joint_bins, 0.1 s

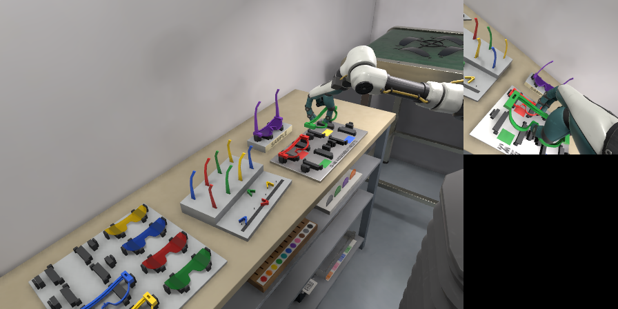R joints 3 52 115 33 -78 37, 451 -439 172, 0 0 -100, 95 -30 0, 29, tips 15 23 124, 24 66 126, 6 66 125, -10 42 56, -22 42 51. Torso joints 433. Base. Camera 297 516 697, 37 -74 -56, -91 -39 -9

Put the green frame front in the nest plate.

128 126 128 127 128 127 38 128 128 128 128 128 128 128 128 128 128 128 128 128 128 128 128 128 128 128
